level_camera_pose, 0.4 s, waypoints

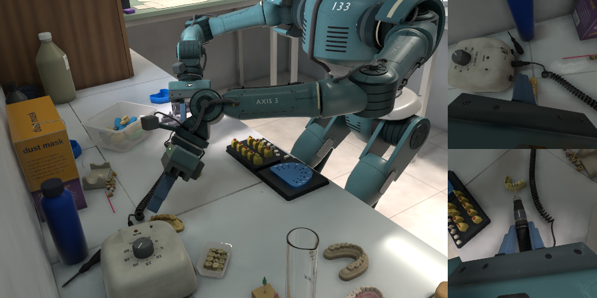R -114 465 946, -1 77 -63, -100 -1 1, 25. L -158 455 605, -53 74 -42, -23 35 91, 0. Base. Camera 515, -3 49 87, 100 6 0
R472616487499577437400499501025 L461614401447574458477535591000 B500500500

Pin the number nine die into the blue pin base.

R472621487499578437400499501000 L464604404447574458477535591000
